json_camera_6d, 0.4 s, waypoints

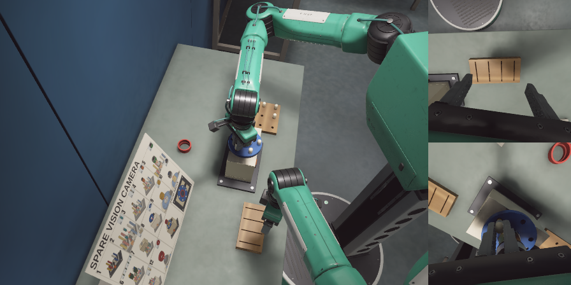R 77 6 1114, -3 55 83, -53 -72 45, 13. L 166 214 992, -4 55 83, -42 75 -52, 90. Base. Camera 1115, 3 -55 -83
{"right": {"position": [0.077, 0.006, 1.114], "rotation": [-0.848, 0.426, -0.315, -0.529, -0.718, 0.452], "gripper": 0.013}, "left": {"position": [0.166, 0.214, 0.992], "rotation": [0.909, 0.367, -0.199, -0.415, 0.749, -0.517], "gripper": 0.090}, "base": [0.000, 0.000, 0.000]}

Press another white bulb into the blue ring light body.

{"right": {"position": [0.079, 0.012, 1.125], "rotation": [-0.849, 0.424, -0.316, -0.527, -0.720, 0.451], "gripper": 0.000}, "left": {"position": [0.166, 0.214, 0.993], "rotation": [0.909, 0.367, -0.199, -0.415, 0.749, -0.517], "gripper": 0.090}, "base": [0.000, 0.000, 0.000]}
